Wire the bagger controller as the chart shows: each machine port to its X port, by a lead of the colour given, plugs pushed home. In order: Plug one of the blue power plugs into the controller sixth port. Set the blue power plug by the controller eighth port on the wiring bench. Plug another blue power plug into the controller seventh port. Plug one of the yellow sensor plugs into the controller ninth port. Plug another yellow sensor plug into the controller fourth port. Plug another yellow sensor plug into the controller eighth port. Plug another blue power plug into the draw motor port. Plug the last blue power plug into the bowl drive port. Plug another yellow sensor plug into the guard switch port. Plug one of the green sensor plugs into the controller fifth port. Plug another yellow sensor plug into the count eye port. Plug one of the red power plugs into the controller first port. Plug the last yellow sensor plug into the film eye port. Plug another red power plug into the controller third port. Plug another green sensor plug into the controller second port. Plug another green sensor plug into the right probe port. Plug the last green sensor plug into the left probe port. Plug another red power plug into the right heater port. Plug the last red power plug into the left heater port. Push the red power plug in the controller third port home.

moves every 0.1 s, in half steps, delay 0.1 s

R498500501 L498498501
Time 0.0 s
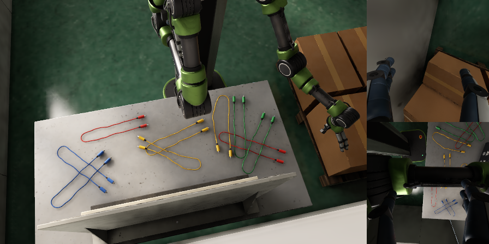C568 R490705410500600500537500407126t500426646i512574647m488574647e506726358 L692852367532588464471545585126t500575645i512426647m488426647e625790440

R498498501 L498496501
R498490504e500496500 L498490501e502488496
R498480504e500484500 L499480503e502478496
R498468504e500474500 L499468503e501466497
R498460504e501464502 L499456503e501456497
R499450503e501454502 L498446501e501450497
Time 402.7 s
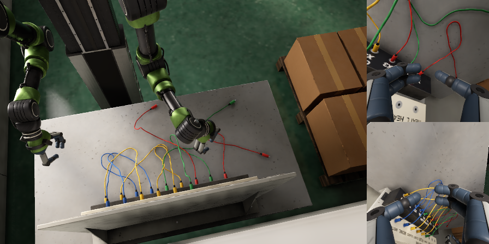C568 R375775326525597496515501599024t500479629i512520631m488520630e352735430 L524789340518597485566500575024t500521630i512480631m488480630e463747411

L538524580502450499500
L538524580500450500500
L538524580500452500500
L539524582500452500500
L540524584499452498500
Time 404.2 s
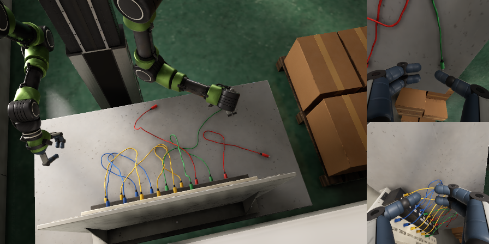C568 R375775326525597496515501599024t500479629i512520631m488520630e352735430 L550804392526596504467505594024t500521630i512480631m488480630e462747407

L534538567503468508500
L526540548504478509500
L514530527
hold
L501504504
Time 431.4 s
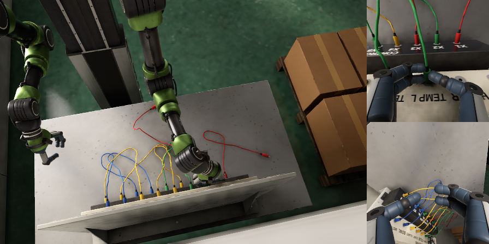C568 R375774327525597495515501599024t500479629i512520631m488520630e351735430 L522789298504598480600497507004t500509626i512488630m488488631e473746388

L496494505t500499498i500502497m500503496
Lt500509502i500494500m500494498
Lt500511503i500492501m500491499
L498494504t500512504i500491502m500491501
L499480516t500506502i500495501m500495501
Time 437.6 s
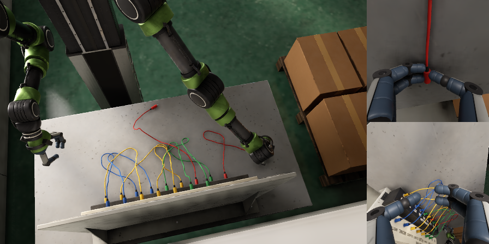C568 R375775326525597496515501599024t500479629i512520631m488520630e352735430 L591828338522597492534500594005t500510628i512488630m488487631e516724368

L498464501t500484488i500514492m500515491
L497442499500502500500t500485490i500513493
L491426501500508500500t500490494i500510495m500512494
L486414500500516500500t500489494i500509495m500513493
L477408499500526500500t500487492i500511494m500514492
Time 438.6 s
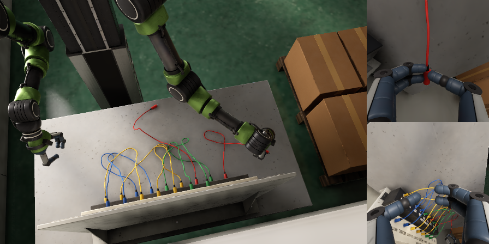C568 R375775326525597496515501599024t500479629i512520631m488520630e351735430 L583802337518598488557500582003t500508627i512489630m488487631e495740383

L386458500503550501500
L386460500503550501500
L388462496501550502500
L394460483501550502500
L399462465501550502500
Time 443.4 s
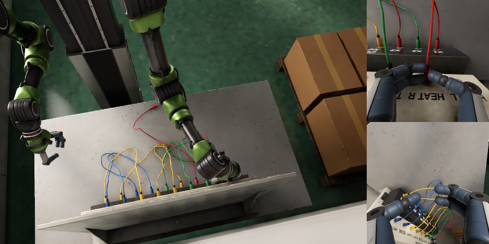C568 R375774327525597495515501599024t500479629i512520631m488520630e351735430 L538788302502600494599499515003t500508627i512489631m488487632e480742378

L500494493t500487491i500511493m500514492
L498494504t500496497i500504498m500505498
L497494507t500501500i500499500m500499500
Lt500502500i500498500m500498500
Lt500504500i500496500m500496500
L497494507t500505500i500495500m500495500
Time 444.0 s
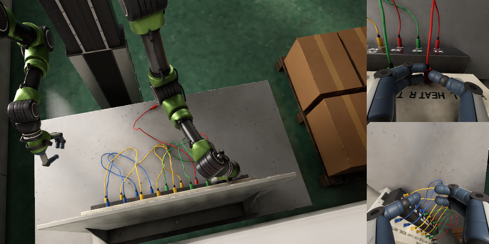C568 R375775326525597496515500599024t500479629i512520631m488520630e352735430 L537787302502600493599499515006t500510628i512488631m488486632e480743380

L495480513t500509501i500491500m500493499
L489464522t500508502i500494500m500495499
L468458531498494501500m500498499
L445466540498486501500t500503501
L427488550498474501500
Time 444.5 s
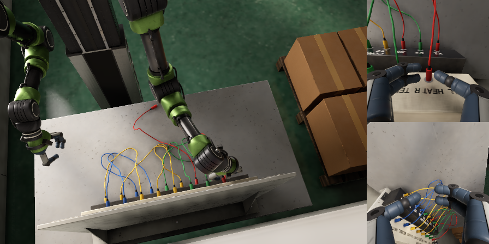C568 R375775326525597496515501599024t500479629i512520631m488520630e352735430 L535782306502600492599499516023t500520629i512480631m488480631e478744382

L421510559497462499500
L423524565497454499500
L427528567497452499500
L433528568498450501500
L434526570496452501500
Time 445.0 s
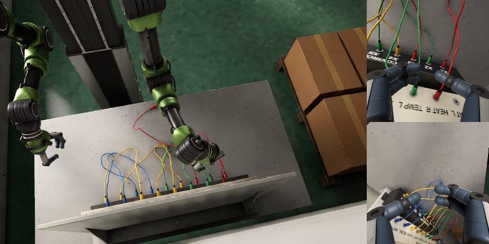C568 R375775326525597496515501599024t500479629i512520631m488520630e351735430 L519785318505599491590500543024t500521629i512480631m488480631e471746393

L433528575489454498500
L430530582481460496500
L428530586472462495500
L428528586469464497500
L433526582470462502500
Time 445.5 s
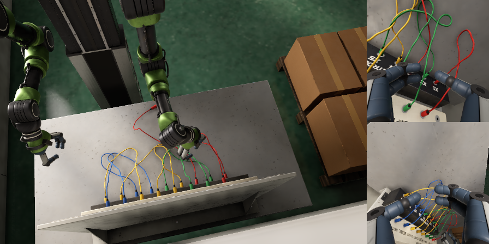C568 R375775326525597496515500599024t500479629i512520631m488520630e352735430 L505791333511597481573505569024t500521629i512480631m488480631e465747412

L437524577475462505500
L440524572477460509500
L444524570478458510500
L447524568477458513500
L449522564479458515500
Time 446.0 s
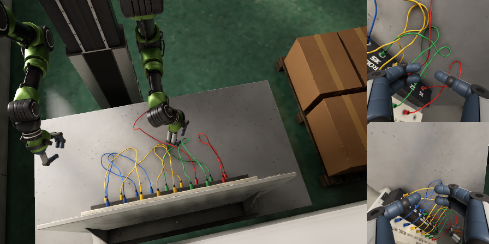C568 R375775326525597496515501599024t500479629i512520631m488520630e352735430 L492796349515593467550522584024t500521629i512480631m488480631e461742436

L451520563481456515500
L451518560485456517500
L455518558488454518500
L458518555491454518500
L460516554495454518500
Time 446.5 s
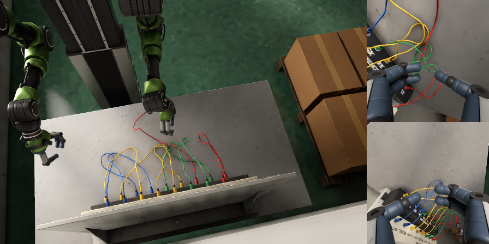C568 R375775326525597496515501599024t500479629i512520631m488520630e352735430 L482800361517590461519536591024t500521629i512480631m488480631e462736451

L460516554500454517500
L459516553504454517500
L460516554507454517500
L460514554511456516500
L461514556515456514500
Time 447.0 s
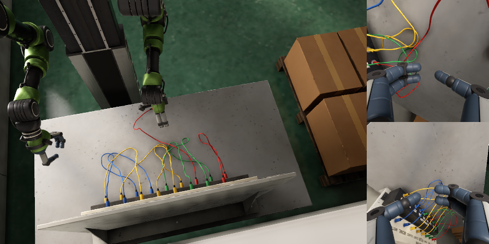C568 R375775326525597496515501599024t500479629i512520631m488520630e352735430 L474804373519593467483536592024t500521629i512480631m488480631e466731459

L461514556515456514500
L461514560512454514500
L462514565513454513500
L462514568517458510500
L461518570526466506500
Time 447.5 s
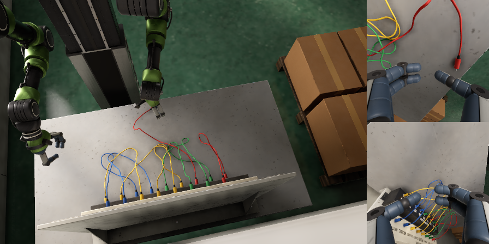C568 R375775326525597496515501599024t500479629i512520631m488520630e352735430 L466807385518597482451525584024t500521629i512480631m488480631e470728463

L460524569534476503500
L466532560536490502500
L473536545532498500500
L484528526522502500500
hold
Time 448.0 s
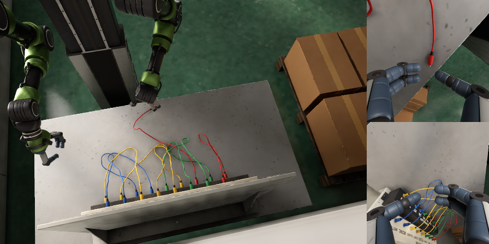C568 R375775326525597496515501599024t500479629i512520631m488520630e352735430 L459813398518598506441506580024t500521629i512480631m488480631e481729460

hold
hold
hold
hold
L500500500
L500504500
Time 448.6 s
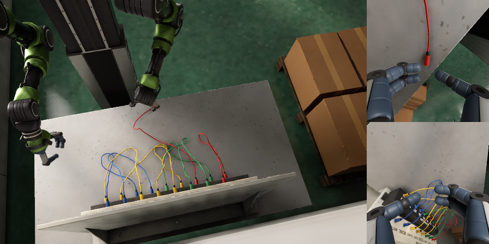C568 R375775326525597496515501599024t500479629i512520631m488520630e352735430 L459814399518598509441504581024t500521629i512480631m488480631e482730458

L501522497503500501500
L502540492506502501500
L502552489507502500500
L502554492507502500500
L501548494
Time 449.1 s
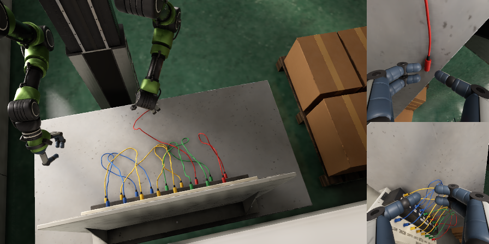C568 R375775326525597496515501599024t500479629i512520631m488520630e352735430 L459820399518598511442501581024t500521629i512480631m488480631e480732455

L501538497
L500530500
L500522500
L500514500
hold
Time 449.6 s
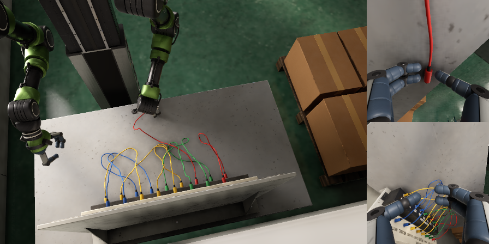C568 R375775326525597496515501599024t500479629i512520631m488520630e352735430 L459827398518597513442500582024t500521629i512480631m488480631e478735451

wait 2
Lt500495500i500504501m500506499
hold
Lt500495500i500504501
Lt500495500i500504501m500505500
Lt500495500i500504501m500505500
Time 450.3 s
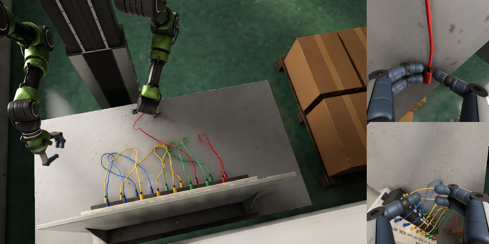C568 R375775326525597496515501599024t500479629i512520631m488520630e352735430 L459828398518598513442500582014t500516629i512484630m488485630e478735451

Lt500495500i500504501m500505500
Lt500501500i500504501m500499500
Lt500500499i500499500m500501499
Lt500496497i500502499m500504498
Lt500491495i500504498m500507497
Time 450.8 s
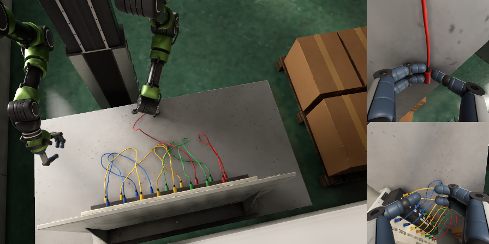C568 R375775326525597496515501599024t500479629i512520631m488520630e352735430 L459828398518598513442500582009t500514629i512489630m488487631e478735451

Lt500489494i500506497m500508496
Lt500491495m500508496
hold
hold
L502486499t500487491i500510495m500512493
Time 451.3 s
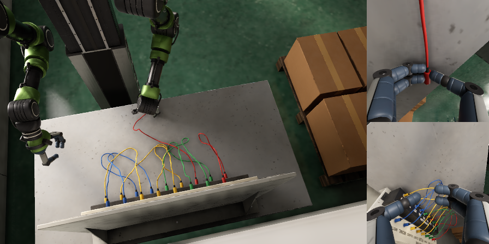C568 R375775326525597496515501599024t500479629i512520631m488520630e352735430 L459828398518598513442500582006t500511628i512489629m488488631e478735451

L504468495t500484488i500513493m500515491
L510448486494498499500
L517434476487496499500m500516491
L528430459474492498500
L539430444464492498500
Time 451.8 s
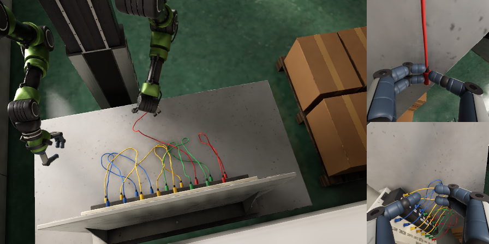C568 R375775326525597496515501599024t500479629i512520631m488520630e352735430 L460821396518598510442502581004t500509626i512488630m488488631e476733454

L552434431465500495500
L560442425469512490500
L559452430475526488500
L552464442478536486500
L547472456481542484500
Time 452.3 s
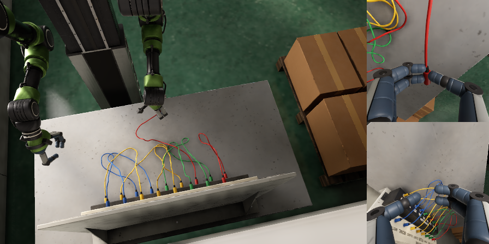C568 R375775326525597495515501599024t500479629i512520631m488520630e352735430 L470808382521597488444522580004t500509626i512488630m488488631e462731459

L543476463484544484500
L542478469490546482500
L543478471493546483500
L543478471496546481500
L544478472501546480500
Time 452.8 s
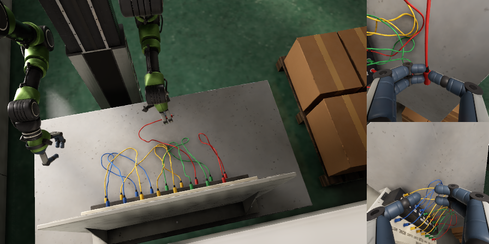C568 R375775326525597496515501599024t500479629i512520631m488520630e352735430 L480802374524592471475535590004t500509626i512488630m488488631e459731458

L544478472506546481500
L547478473509544482500
L547478473513544484500
L550478473518542483500
L551478472521540485500
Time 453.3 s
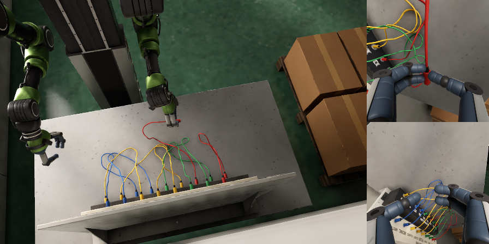C568 R375775326525597496515501599024t500479629i512520631m488520630e352735430 L489798368525591466510533594004t500509626i512488630m488488631e457733454

L555476470524540486500
L557476470523540487500
L560474471520542486500
L563474471523538491500
L566472469528534495500
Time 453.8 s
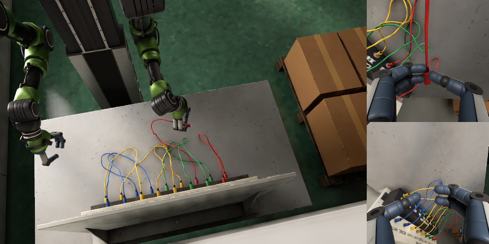C568 R375775326525597496515501599024t500479629i512520631m488520630e352735430 L500793362524593472540517590004t500509626i512488630m488488631e455739444

L569472467531528503500
L570472464532526507500
L572474463525532507500
L570474464517538503500
L568476465508546502500
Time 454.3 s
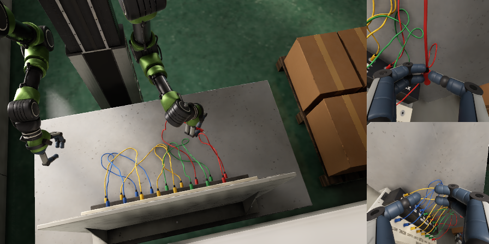C568 R375775326525597496515501599024t500479629i512520631m488520630e352735430 L514788355518597486560500580004t500509626i512488630m488488631e457745425

L567478464503548498500
L565480460502550499500
L563482457499550498500
L563484454499550498500
L561488451499548498500
